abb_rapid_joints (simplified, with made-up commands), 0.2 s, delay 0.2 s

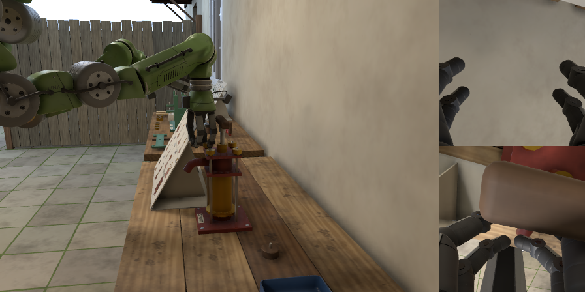R joints -24 16 67 26 125 142 -128, 553 16 231, 0 0 -100, 13 -99 0, 20, tips 18 -18 146, 18 18 146, -18 10 143, -18 -10 143. L joints -6 -45 79 93 3 -75 -53, 576 216 370, 89 18 -41, -20 98 0, 102, tips 19 59 146, 18 -59 147, -18 -59 147, -18 58 147. Torso joints 792. Base. Camera 323 -951 482, 27 93 -25, 96 -28 0
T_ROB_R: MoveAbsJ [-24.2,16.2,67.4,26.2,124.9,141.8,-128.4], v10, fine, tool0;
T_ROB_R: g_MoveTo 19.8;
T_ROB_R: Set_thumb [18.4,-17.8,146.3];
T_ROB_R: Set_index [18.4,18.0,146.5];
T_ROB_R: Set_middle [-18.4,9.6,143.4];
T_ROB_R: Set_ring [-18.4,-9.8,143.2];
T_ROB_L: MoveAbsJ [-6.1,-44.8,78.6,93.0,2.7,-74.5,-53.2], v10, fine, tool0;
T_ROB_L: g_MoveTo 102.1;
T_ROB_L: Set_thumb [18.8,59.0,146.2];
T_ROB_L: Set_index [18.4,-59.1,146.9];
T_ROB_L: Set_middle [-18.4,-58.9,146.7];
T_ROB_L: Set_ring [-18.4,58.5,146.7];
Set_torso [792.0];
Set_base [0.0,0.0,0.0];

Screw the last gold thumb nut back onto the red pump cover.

T_ROB_R: MoveAbsJ [-24.4,16.1,66.7,27.6,124.2,142.4,-123.6], v30, fine, tool0;
T_ROB_R: g_MoveTo 2.7;
T_ROB_R: Set_thumb [18.3,20.2,122.6];
T_ROB_R: Set_index [18.4,-31.9,109.5];
T_ROB_R: Set_middle [-18.4,-29.4,114.3];
T_ROB_R: Set_ring [-18.4,29.2,115.1];
T_ROB_L: MoveAbsJ [-6.1,-44.8,78.7,93.1,2.6,-74.6,-53.2], v10, fine, tool0;
T_ROB_L: g_MoveTo 102.5;
T_ROB_L: Set_thumb [18.8,59.2,146.2];
T_ROB_L: Set_index [18.4,-59.4,146.8];
T_ROB_L: Set_middle [-18.4,-59.2,146.6];
T_ROB_L: Set_ring [-18.4,58.8,146.7];
Set_base [-0.2,0.0,0.0];
